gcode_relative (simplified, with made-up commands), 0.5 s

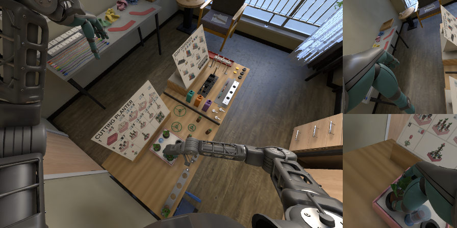R 269 -11 100, -25 8 -96, 42 90 -3, 26, tips 15 25 124, 24 65 125, 6 66 125, -10 43 56. L 680 185 600, 0 0 -100, -98 18 0, 96, tips 15 12 123, 21 -106 124, 4 -106 125, -13 -107 122. Base. Head -10 66. Camera 219 -10 894, 40 -7 -91, -17 -99 0

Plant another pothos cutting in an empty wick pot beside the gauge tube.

T1 G91 G1 X0.1 Y0.2 Z-15.5 A0.0 B0.0 C0.0 S11.0
